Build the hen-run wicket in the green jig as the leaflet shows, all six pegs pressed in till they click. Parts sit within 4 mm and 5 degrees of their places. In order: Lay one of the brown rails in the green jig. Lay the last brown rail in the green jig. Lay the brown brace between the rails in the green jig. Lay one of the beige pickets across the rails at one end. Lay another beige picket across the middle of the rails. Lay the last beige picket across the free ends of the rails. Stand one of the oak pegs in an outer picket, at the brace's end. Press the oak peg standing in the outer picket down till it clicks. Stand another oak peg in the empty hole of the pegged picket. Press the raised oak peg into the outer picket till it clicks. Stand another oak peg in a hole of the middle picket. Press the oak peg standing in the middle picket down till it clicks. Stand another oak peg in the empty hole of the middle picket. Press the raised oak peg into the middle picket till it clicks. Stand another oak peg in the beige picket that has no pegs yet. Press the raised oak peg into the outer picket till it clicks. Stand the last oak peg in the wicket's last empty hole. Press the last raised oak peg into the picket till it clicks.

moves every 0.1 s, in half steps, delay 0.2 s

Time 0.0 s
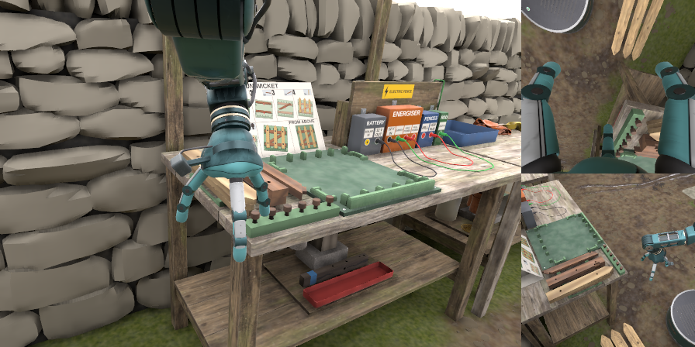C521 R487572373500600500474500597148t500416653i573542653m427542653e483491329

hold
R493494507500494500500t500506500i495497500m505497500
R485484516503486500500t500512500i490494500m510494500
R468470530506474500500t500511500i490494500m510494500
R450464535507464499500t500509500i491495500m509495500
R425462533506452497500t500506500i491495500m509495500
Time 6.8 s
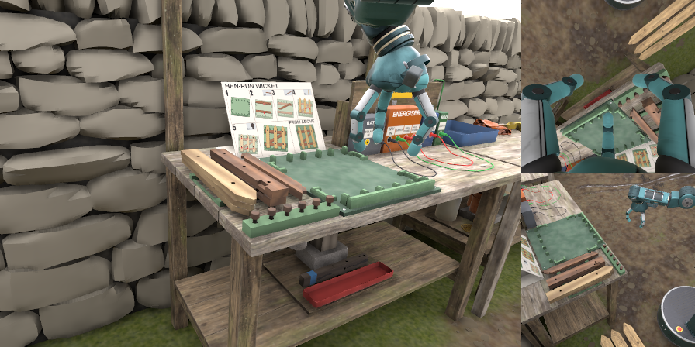C521 R557540396500600499422500562084t500450652i544525652m456525652e529479343

R499498501 B503499467
B503499474
B502500481
R497500500 B501500488
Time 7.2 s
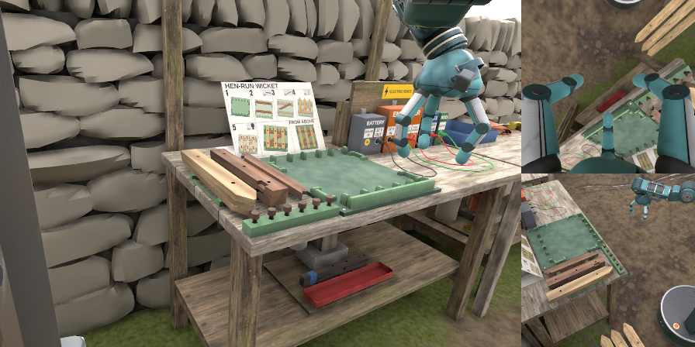C521 R573540390500600500429500570084t500450652i544525652m456525652e540479340

hold
B504500503
B510500511
B517500521
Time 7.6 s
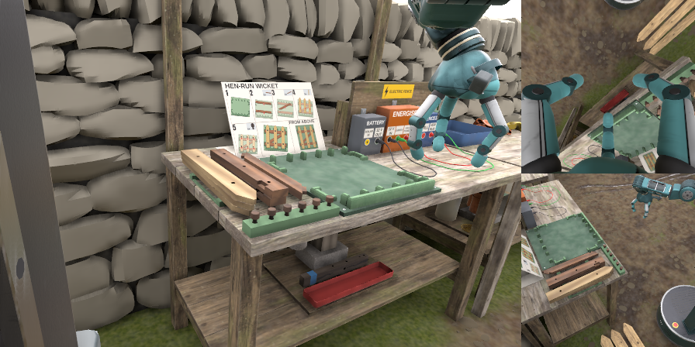C521 R577540388500600500431500572084t500450652i544525652m456525652e544479338

R504502502 B523500531
R503502503 B530501539
B536501546
R500502503 B542502553
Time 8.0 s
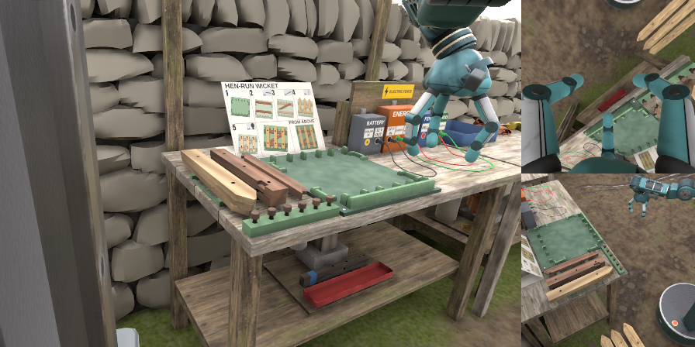C521 R576540394500600500427500569084t500450652i544525652m456525652e546479342

B548503559
B553503566
B558504570
B561505575
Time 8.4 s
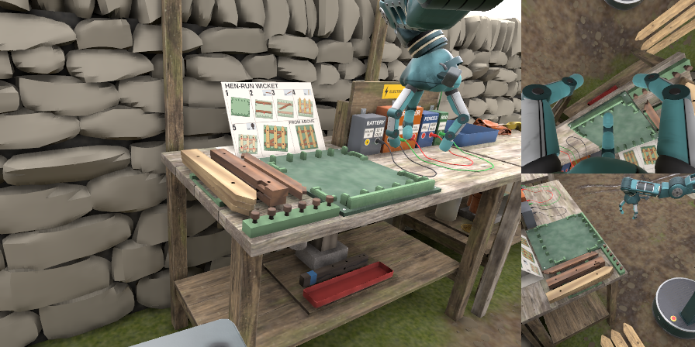C521 R572540409500600500418500557084t500450652i544525652m456525652e550479353

R500500503 B565505579
R497500503 B569506581
B572506584
B573507587
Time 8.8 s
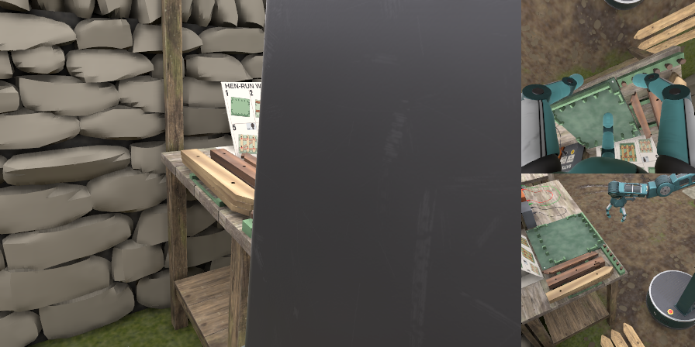C521 R563540431500600500408500539084t500450652i544525652m456525652e553479370

R500502503 B574507586
B576507588
B576507586
B575507586
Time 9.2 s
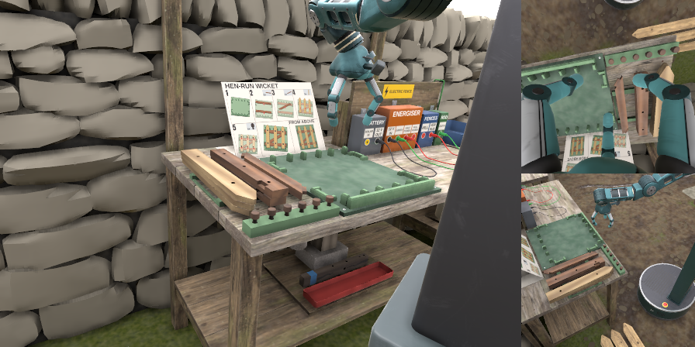C521 R546540452500600500401500514084t500450652i544525652m456525652e551479391

B574507585
B572507582
B570506580
B567506576
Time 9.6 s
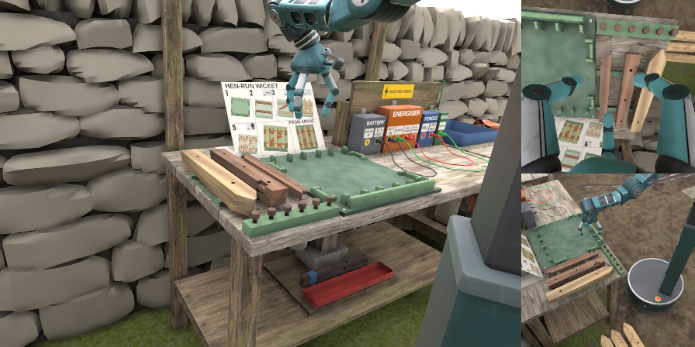C521 R525540470500600500401500489084t500450652i544525652m456525652e545479411

B564505572
B560505568
B556504563
B551504557
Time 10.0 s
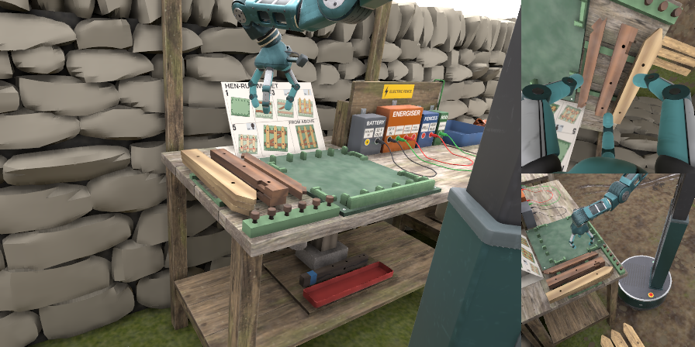C521 R505540480500600500405500470084t500450652i544525652m456525652e535479428

B545503549
R501498499 B539503543
R501498499501500501500 B533502535
B527502527
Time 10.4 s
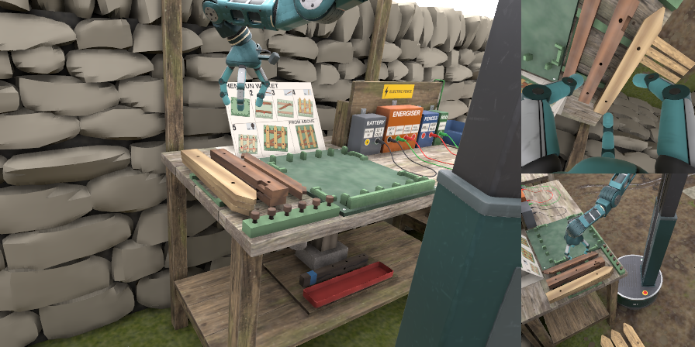C521 R484540485501600500412500452084t500450652i544525652m456525652e525479439

R503500497 B520501518
B513501511
B507501505
R501498499
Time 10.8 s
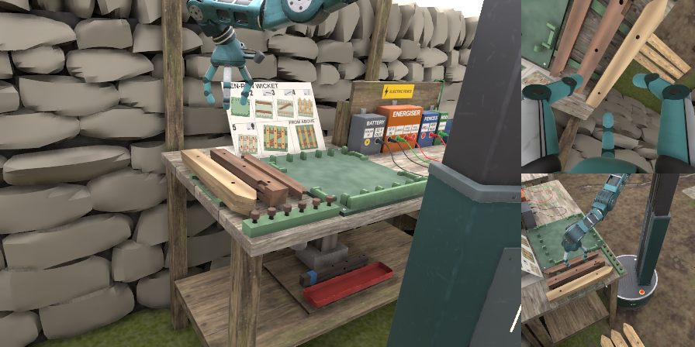C521 R475540487500600500417500445084t500450652i544525652m456525652e519480445

hold
hold
hold
R500500500
